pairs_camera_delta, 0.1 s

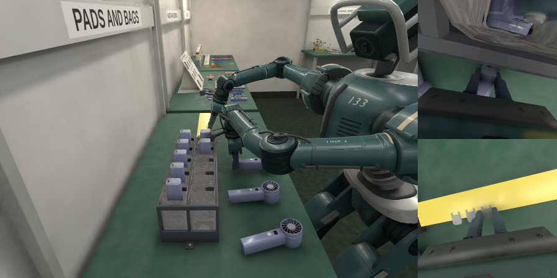R 8 -68 1186, -32 84 43, 1 -45 89, 22. L 104 95 955, 12 89 44, 2 -45 89, 29. Base. Camera 1351, -2 -89 -45

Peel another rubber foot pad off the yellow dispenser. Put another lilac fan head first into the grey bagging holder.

R: position x=+2 y=-11 z=-13 rotation rx=+0.0 ry=-0.2 rz=-0.1 grip=-7 | L: position x=+2 y=-31 z=-16 rotation rx=+0.1 ry=-3.2 rz=+6.3 grip=-9 | base forward=+0 left=+0 turn_left=+0.0
